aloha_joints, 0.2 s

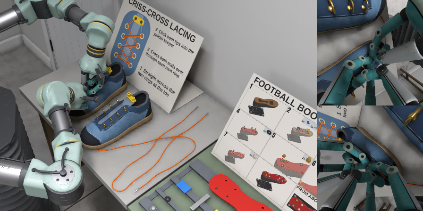R joints 81 28 -79 125 -143 72 49, 465 69 87, 37 65 -66, -70 -28 -66, 9, tips 0 24 111, 6 4 144, -5 4 144. L joints 102 24 -97 84 -97 113 -120, 477 82 93, -31 -12 -94, -75 -58 32, 10, tips 0 -29 101, 6 -1 145, -5 -1 145. Torso joints 202. Base. Camera 460 -954 1000, 18 69 -70, 97 -26 0
[1.779, 0.413, -1.687, 1.466, -1.688, 1.966, -2.095, 0.07, 0.000, -0.029, 0.101, 0.006, -0.001, 0.145, -0.005, -0.001, 0.145, 1.406, 0.485, -1.379, 2.186, -2.502, 1.256, 0.859, 0.06, 0.000, 0.024, 0.111, 0.006, 0.004, 0.144, -0.005, 0.004, 0.144, 0.202, 0.000, 0.000, 0.000]

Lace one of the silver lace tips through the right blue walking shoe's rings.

[1.777, 0.412, -1.686, 1.468, -1.686, 1.965, -2.093, 0.15, 0.000, -0.028, 0.101, -0.014, -0.002, 0.133, 0.014, -0.001, 0.133, 1.406, 0.484, -1.379, 2.184, -2.502, 1.255, 0.858, 0.10, 0.000, 0.024, 0.111, -0.011, 0.001, 0.135, 0.010, 0.001, 0.135, 0.202, 0.000, 0.000, 0.000]
